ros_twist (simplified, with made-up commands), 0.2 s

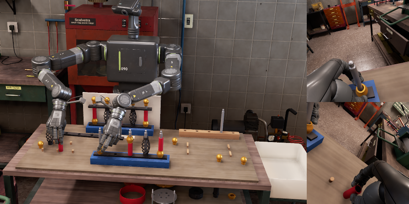R 607 -262 945, 5 0 -100, 100 0 5, 12, tips 14 31 124, 24 58 126, 6 59 125, -10 43 56, -22 42 51. L 677 -61 961, 12 -41 -91, -98 -19 -4, 28, tips 15 -22 125, 24 -65 126, 7 -66 126, -11 -42 56, -22 -42 51. Base. Camera 2193 250 1755, -93 -6 -35, -7 100 3

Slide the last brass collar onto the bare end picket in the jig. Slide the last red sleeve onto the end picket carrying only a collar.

right_twist: {linear: {x: 0.000, y: 0.000, z: 0.000}, angular: {x: 0.00, y: 0.00, z: 0.00}}
right_gripper: {position: 0.000}
right_thumb: {thumb_x: 0.000, thumb_y: 0.000, thumb_z: 0.000}
right_index: {index_x: 0.000, index_y: 0.000, index_z: 0.000}
right_middle: {middle_x: 0.000, middle_y: 0.000, middle_z: 0.000}
right_ring: {ring_x: 0.000, ring_y: 0.000, ring_z: 0.000}
right_little: {little_x: 0.000, little_y: 0.000, little_z: 0.000}
left_twist: {linear: {x: 0.001, y: -0.001, z: 0.174}, angular: {x: 0.00, y: 0.00, z: 0.00}}
left_gripper: {position: 0.044}
left_thumb: {thumb_x: 0.000, thumb_y: 0.028, thumb_z: -0.005}
left_index: {index_x: 0.000, index_y: -0.049, index_z: -0.005}
left_middle: {middle_x: 0.000, middle_y: -0.042, middle_z: -0.002}
left_ring: {ring_x: 0.001, ring_y: 0.009, ring_z: 0.021}
left_little: {little_x: -0.001, little_y: 0.003, little_z: 0.009}
cmd_vel: {linear: {x: 0.000, y: 0.000}, angular: {z: 0.00}}
